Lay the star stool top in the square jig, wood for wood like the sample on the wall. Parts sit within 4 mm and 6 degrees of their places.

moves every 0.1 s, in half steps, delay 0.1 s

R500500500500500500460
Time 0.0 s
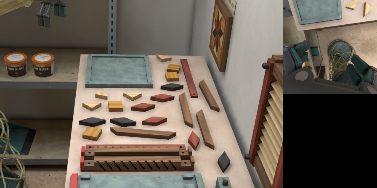C532 R413692702500600500463500407112e426613585

R500508494500504500460
R499524486500508500460
R500542470500516500460
R500556452500526500500
R497554438500532500500
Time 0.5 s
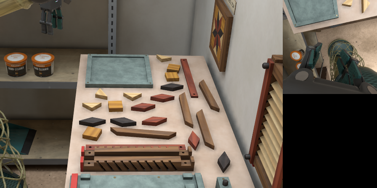C532 R412701696500600500452500412050e426615580

R496542430500534500500
R497528438500530500500
R498520452500526500500
R499516468500520500500
R499510482498512500500
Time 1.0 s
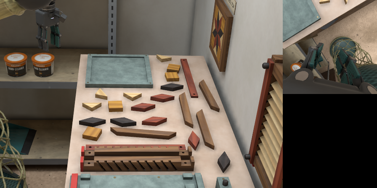C532 R412709682500600500431500427050e424614568

R499504492
hold
R500500500500500500500
hold
hold
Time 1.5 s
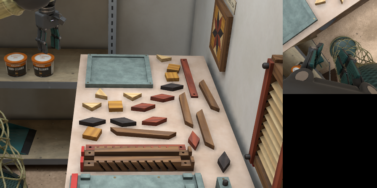C532 R412710680500600500429500430050e423614567

B501500504
B503500515
B506500529
R500500504 B509500543
B511501554
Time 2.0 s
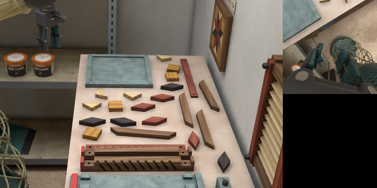C532 R412710687500600500435500424050e432614575

B512501563
B514501568
B515501571
R500502502 B514501570
B513501567
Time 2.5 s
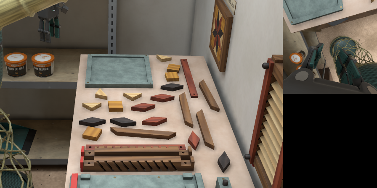C532 R408710708500600500454500411050e452614600

B512501560
R500498498 B511501550
B508500539
B505500525
B502500511
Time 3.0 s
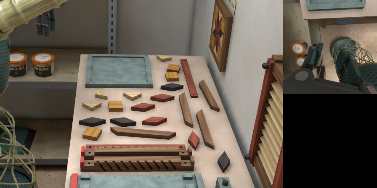C532 R401710724500600500473500404050e467614632

R500500498
R502500498
hold
hold
hold
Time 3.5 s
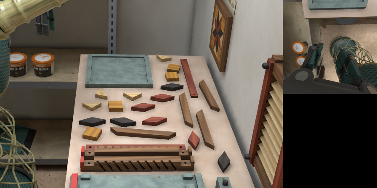C532 R401710724500600500473500404050e467614632

hold
R505502490
R512504477
R522506456
R533508439
R540512424
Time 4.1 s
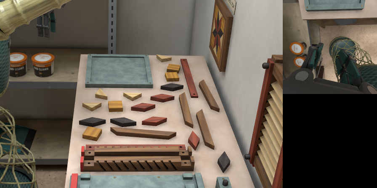C532 R405711717500600500473500404050e470615621

R543516418
R545520416
R547522414
R545524414
R545526414
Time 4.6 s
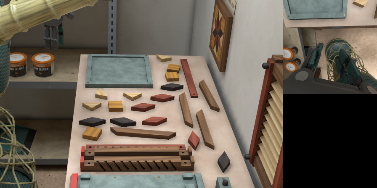C532 R417717694500600500473500404050e473619592

R545528416e499528392
R545528416e495534390
R545530416
R545530414
R545530416
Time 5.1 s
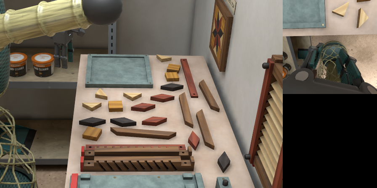C532 R430725670500600500473500404050e470627561

R545530416
R547530416e463534389
R547530416
R545528416
R545526416
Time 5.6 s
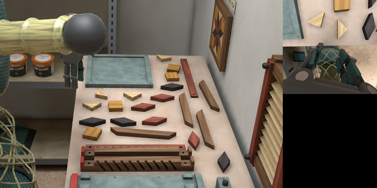C532 R442734645500600500473500404050e458636531

R545524416e440534405
R547522416
R547520418
R542516424
R533510439500502498500
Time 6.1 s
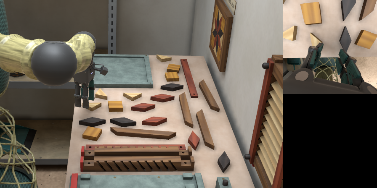C532 R454740622500600500473500404050e440645507

R528508453
R518506470
R509504487498500500500
R504502498
hold
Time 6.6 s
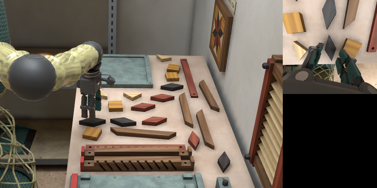C532 R460742612500600500473500404050e434647501

hold
hold
hold
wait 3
R500510502e504510502
R502520502
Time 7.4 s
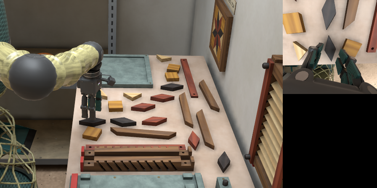C532 R460743612500600500473500404050e434647501

R502524500500498500500
R502524500
R500524502
R500520502
R500514500
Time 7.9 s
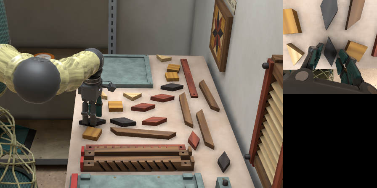C532 R460749612500600500474500404050e436650502

R500508500
hold
hold
R500500500500500500485
hold
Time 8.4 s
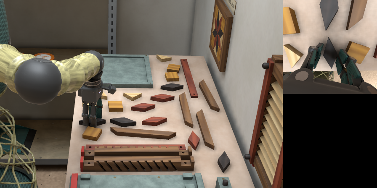C532 R460751612500600500474500404049e437651503

hold
hold
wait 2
R498484502
R500468504
R501456514500498500500
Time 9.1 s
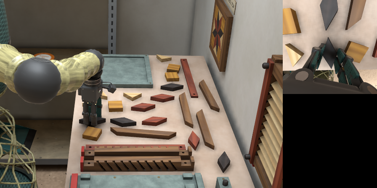C532 R460748612500600500474500404038e436649502

R502450530500496500500e513478517
R504458554498494500500e542474545
R506472576498492500500
R508488594500492500500
R508496602502492500500
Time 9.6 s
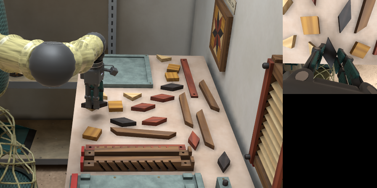C532 R462739629500600499479499402038e449641517

R508500602502492500500e570486598
R508500602502492500500e565492601
R511500603502490500500e559492601
R511500605500490500500e557498604
R509500604500492500500e549498602
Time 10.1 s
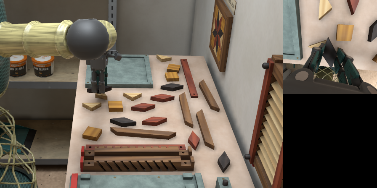C532 R465738658500600499488499401038e467638546

R509500604502492500500e543500601
R511500603502492500500
R511500603502492500500
R511500603502492500500
R510500601502490500500
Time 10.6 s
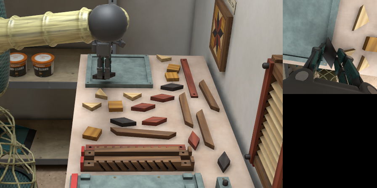C532 R468738687499600499496499400038e477638575

R510500597502490498500
R508500594502492498500
R506504576502494500500e510520567
R507510558500494500500e506518554
R505512534e503510534
